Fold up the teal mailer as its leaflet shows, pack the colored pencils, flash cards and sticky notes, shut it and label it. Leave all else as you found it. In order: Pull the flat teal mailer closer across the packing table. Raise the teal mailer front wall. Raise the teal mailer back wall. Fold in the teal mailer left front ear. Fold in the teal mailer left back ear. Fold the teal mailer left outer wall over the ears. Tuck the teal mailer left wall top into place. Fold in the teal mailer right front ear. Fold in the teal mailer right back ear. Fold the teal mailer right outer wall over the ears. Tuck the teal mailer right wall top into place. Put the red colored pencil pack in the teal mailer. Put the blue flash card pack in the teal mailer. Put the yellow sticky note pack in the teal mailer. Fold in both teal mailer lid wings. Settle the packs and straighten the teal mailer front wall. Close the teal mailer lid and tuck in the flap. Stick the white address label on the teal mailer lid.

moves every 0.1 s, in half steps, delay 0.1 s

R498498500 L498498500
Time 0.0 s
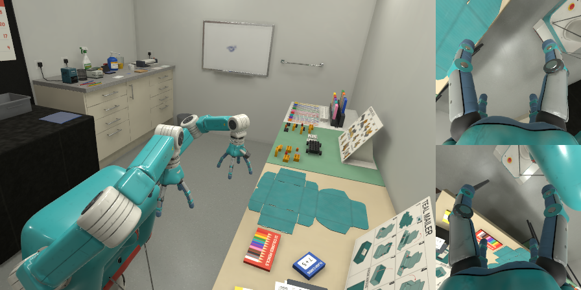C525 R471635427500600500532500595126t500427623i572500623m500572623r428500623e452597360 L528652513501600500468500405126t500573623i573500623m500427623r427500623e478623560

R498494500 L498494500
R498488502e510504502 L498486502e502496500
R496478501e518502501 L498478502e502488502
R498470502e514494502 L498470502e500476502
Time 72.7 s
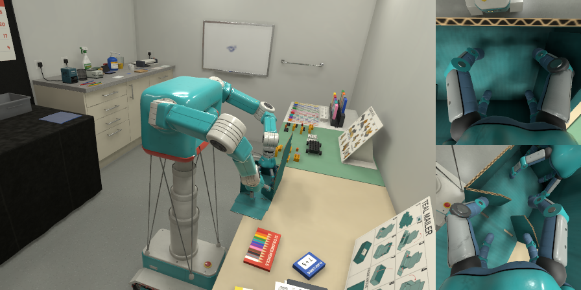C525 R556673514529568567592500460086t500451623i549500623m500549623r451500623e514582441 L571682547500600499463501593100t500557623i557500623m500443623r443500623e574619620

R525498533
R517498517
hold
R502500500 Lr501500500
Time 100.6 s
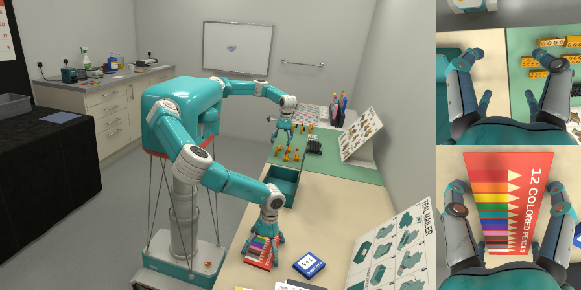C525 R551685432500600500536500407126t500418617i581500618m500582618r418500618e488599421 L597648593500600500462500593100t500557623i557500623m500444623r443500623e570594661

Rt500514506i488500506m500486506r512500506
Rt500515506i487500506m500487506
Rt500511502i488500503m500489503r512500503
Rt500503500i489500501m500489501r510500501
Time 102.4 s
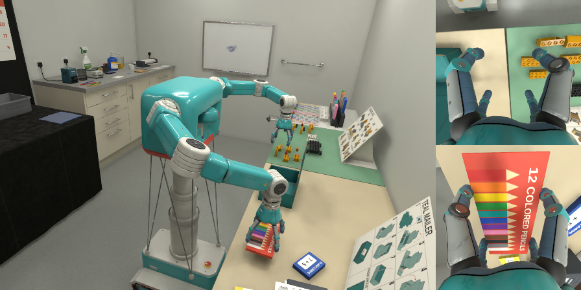C525 R553668437500600500536500407126t500428622i566500624m500568624r430500623e487590420 L597648593500600500462500593100t500557623i557500623m500444623r443500623e570594661

R518436586500498502500
R516460604m499481503
R516476617m499481503
R521484625m498481503
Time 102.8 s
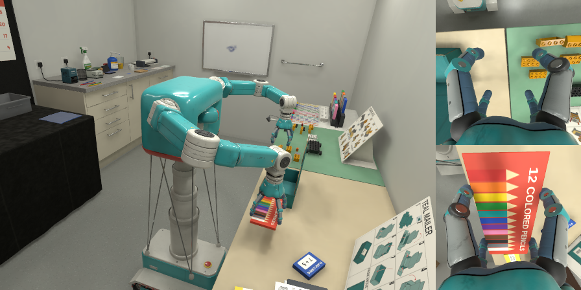C525 R558659458500600500537500407126t500428622i566500624m500568624r430500623e496587425 L597648593500600500462500593100t500557623i557500623m500444623r443500623e570594661

R531490627m498481504e576504556
R540496621500498500500t499507502m498481504e576506564
R546500620t499507502m498481504e580512579
R551502625t499507502m498481503e578516591
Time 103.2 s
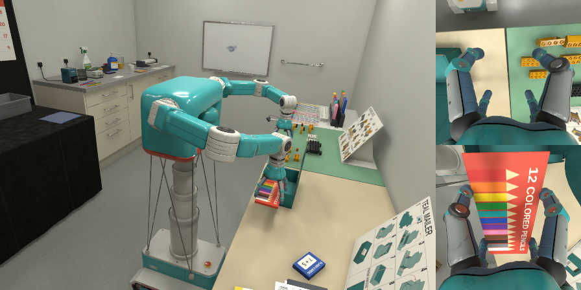C525 R566658485499600500538500407126t500428622i566500624m500568624r430500623e514589440 L597648593500600500462500593100t500557623i557500623m500444623r443500623e570594661

R553502625t499507502m498481503e574514602
R549506624t499507502m497481503
R548502612t499507502m497481503
R541502601t499507502i484499503m497481503r521499504
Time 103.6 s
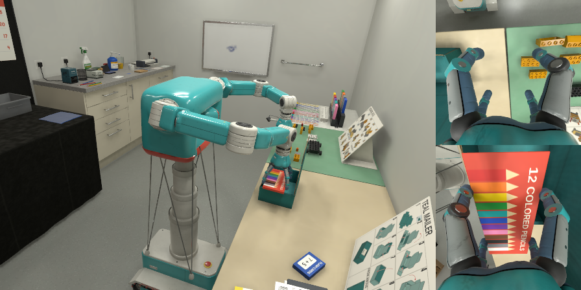C525 R579659512499600500538500407126t500428622i566500624m500568624r430500623e528592463 L597648593500600500462500593100t500557623i557500623m500444623r443500623e570594661

R534502583t499507502i484499503m497481503r521499504
R526500563t499507502i484499503m497481503r521499504
R513498533t499507502i484499503m497481503r521499504
R503498509t499507502i484499503m496481503r521499504
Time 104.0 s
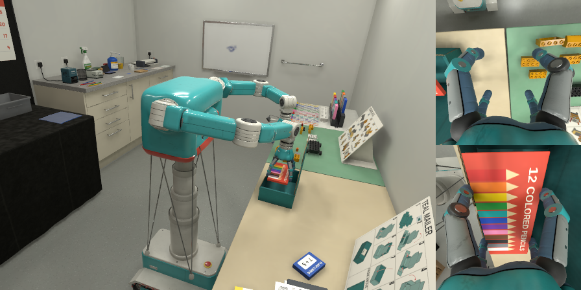C525 R585660526499600500538500407126t500428622i566500624m500568624r430500623e532594478 L597648593500600500462500593100t500557623i557500623m500444623r443500623e570594661

Rt499507503i484499503m496481504r521499504
Rt499507503i484499503m496481504r521499504
R498500502t499507503i485499503m496481504r521499505
R498524502t499507502i485499503m496481503r521499504
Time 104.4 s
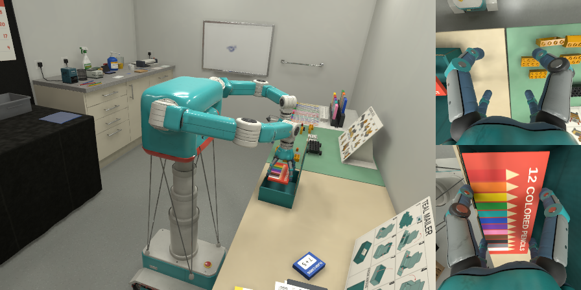C525 R585661526500600500538500407126t500427623i566500624m500568624r430500623e532595478 L597648593500600500462500593100t500557623i557500623m500444623r443500623e570594661

R500550500t499508502i485499503m496481503r521499504
R500566500t499508502i485499503m496481503r521499504e497534516
R500572502t499507502i485499503m496481504r521499504
R500562502t499507502i485499503m496481504r521499504
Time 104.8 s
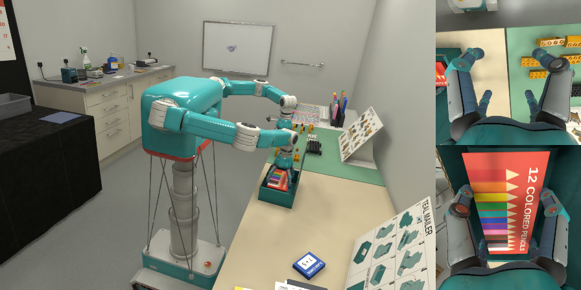C525 R585675526500600500538500407126t500428622i566500624m500568624r431500623e531602481 L597648593500600500462500593100t500557623i557500623m500444623r443500623e570594661

R498548502t499507502i485499503m496481503r521499504
R498534500t499507502i485499503m496481503r521499504
R498522502t499507502i485499503m496481503r521499504
R500508500t499508502i486499503m496481503r521499504
